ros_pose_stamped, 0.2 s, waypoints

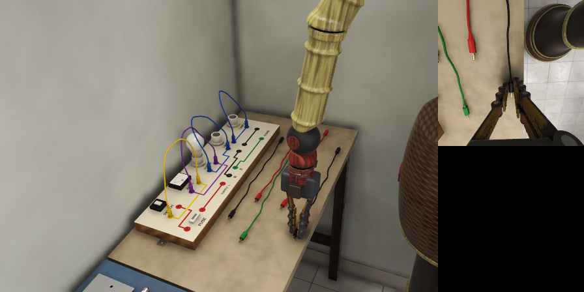R 425 177 22, 1 11 -99, -100 1 -1, 12. Base. Camera 145 1004 878, 43 -71 -55, -88 -46 -9
pose: {position: {x: 0.4246, y: 0.1773, z: 0.0219}, orientation: {x: -0.702, y: 0.710, z: 0.036, w: 0.042}}
gripper: {position: 0.0118}
base: {forward: 0.0000, left: 0.0000, turn_left: 0.000}

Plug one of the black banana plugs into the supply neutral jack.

pose: {position: {x: 0.4258, y: 0.1769, z: 0.0387}, orientation: {x: -0.701, y: 0.712, z: 0.034, w: 0.039}}
gripper: {position: 0.0000}
base: {forward: 0.0005, left: 0.0002, turn_left: 0.000}
